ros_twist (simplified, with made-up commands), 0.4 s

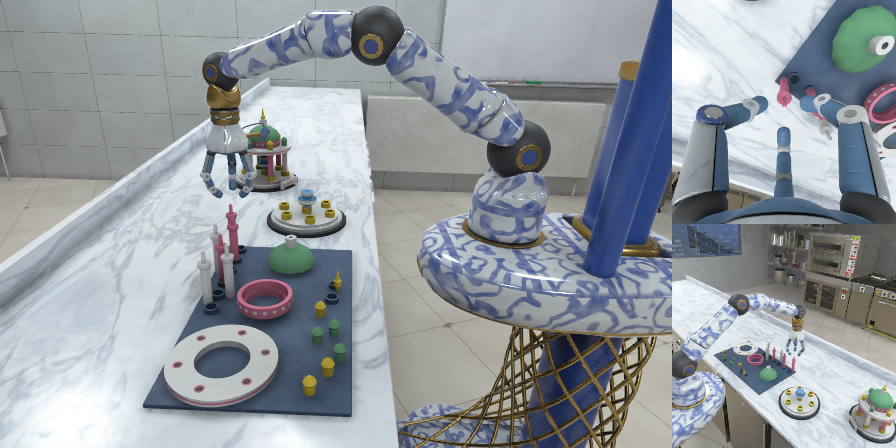R 637 -102 155, -1 0 -100, -14 99 0, 42, tips 0 -29 146, 25 15 146, -25 14 146. Base. Camera 389 849 509, 1 -91 -41, -100 -2 2

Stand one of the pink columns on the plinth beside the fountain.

twist: {linear: {x: 0.004, y: 0.006, z: -0.023}, angular: {x: 0.00, y: 0.00, z: 0.00}}
gripper: {position: 0.042}
thumb: {thumb_x: 0.000, thumb_y: 0.000, thumb_z: 0.000}
index: {index_x: 0.000, index_y: 0.000, index_z: 0.000}
middle: {middle_x: 0.000, middle_y: 0.000, middle_z: 0.000}
cmd_vel: {linear: {x: 0.000, y: 0.000}, angular: {z: 0.000}}
